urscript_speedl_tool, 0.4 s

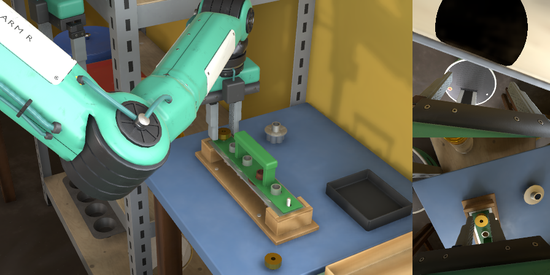R 31 603 950, 0 100 0, 91 0 41, 29. L -254 509 1043, 0 100 0, 62 0 -78, 110. Base. Camera 666, 0 55 84, 100 0 0

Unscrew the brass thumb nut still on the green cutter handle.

speedl(in_tool([-0.002, 0.000, 0.001, 0.00, 0.00, 0.60]), a=5) # right
rq_move(217) # right
speedl(in_tool([0.000, 0.000, 0.000, 0.00, 0.00, 0.00]), a=5) # left
rq_move(0) # left
set_base([0.000, 0.000, 0.000])
